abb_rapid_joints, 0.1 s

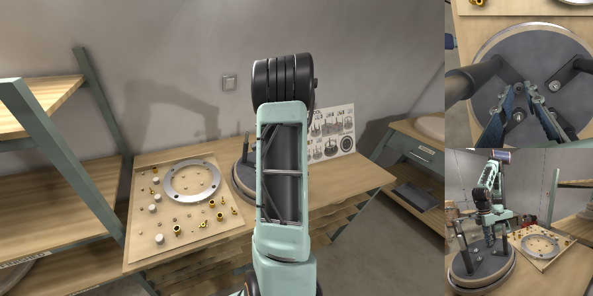R joints 16 34 -19 98 14 50 33, 471 -259 108, 1 0 -100, 96 27 0, 24. Torso joints 350. Base. Camera 2 108 680, 75 -25 -61, -31 -95 0
MoveAbsJ [16.0,33.8,-19.2,98.1,13.9,50.1,33.3], vmax, fine, tool0;
g_MoveTo 24.3;
Set_torso [350.1];
Set_base [0.0,0.0,0.0];

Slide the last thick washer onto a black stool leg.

MoveAbsJ [16.2,34.4,-19.0,98.5,14.2,49.1,33.0], vmax, fine, tool0;
g_MoveTo 1.5;
Set_base [0.1,-0.1,0.0];
